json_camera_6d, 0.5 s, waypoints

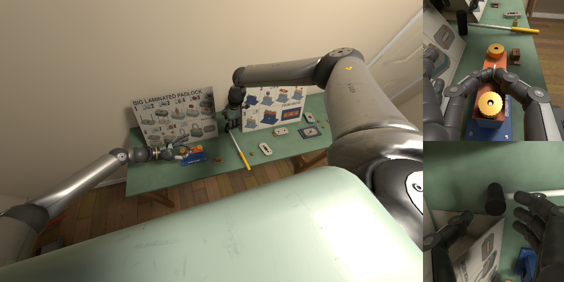R 102 -111 828, -5 43 90, 37 85 -38, 53, tips 0 -36 145, 23 34 146, 0 35 147, -23 34 147. L -116 44 731, 89 -8 45, 30 84 -46, 0, tips 0 9 144, 23 -76 145, 0 -5 146, -23 -77 145. Base. Head -16 58. Camera 1601, 0 -52 -85
{"right": {"position": [0.102, -0.111, 0.828], "rotation": [0.927, -0.319, 0.197, 0.372, 0.847, -0.380], "gripper": 0.053, "thumb": [0.000, -0.036, 0.145], "index": [0.023, 0.034, 0.146], "middle": [0.000, 0.035, 0.147], "ring": [-0.023, 0.034, 0.147]}, "left": {"position": [-0.116, 0.044, 0.731], "rotation": [0.337, -0.545, -0.768, 0.301, 0.835, -0.460], "gripper": 0.000, "thumb": [0.000, 0.009, 0.144], "index": [0.023, -0.076, 0.145], "middle": [0.000, -0.005, 0.146], "ring": [-0.023, -0.077, 0.145]}, "base": [0.000, 0.000, 0.000], "head": [-0.286, 1.021]}

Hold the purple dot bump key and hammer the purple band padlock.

{"right": {"position": [0.102, -0.112, 0.830], "rotation": [0.927, -0.319, 0.197, 0.372, 0.847, -0.380], "gripper": 0.052, "thumb": [0.000, -0.036, 0.145], "index": [0.023, 0.035, 0.146], "middle": [0.000, 0.035, 0.147], "ring": [-0.023, 0.035, 0.146]}, "left": {"position": [-0.115, 0.044, 0.731], "rotation": [0.336, -0.545, -0.768, 0.302, 0.835, -0.460], "gripper": 0.000, "thumb": [0.000, -0.006, 0.137], "index": [0.023, -0.078, 0.145], "middle": [0.000, 0.021, 0.131], "ring": [-0.023, -0.076, 0.145]}, "base": [0.000, 0.000, 0.000], "head": [-0.284, 1.019]}
